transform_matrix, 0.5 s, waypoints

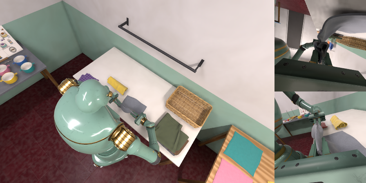R 313 -79 111, -1 98 -20, 100 1 1, 12. L 303 68 110, 0 -98 -20, 100 0 -1, 12. Base. Camera -58 -362 1288, 42 29 -86, 64 -76 6
right matrix: -0.007 1.000 -0.006 0.313 0.195 0.008 0.981 -0.079 0.981 0.005 -0.195 0.111; gripper: 0.012
left matrix: -0.009 1.000 0.000 0.303 0.201 0.002 -0.980 0.068 -0.980 -0.008 -0.201 0.110; gripper: 0.012
base: 0.000 0.000 0.000

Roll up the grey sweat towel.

right matrix: -0.009 1.000 -0.007 0.333 0.090 0.008 0.996 -0.079 0.996 0.008 -0.090 0.140; gripper: 0.006
left matrix: -0.006 1.000 0.008 0.326 0.097 0.009 -0.995 0.068 -0.995 -0.005 -0.097 0.139; gripper: 0.007
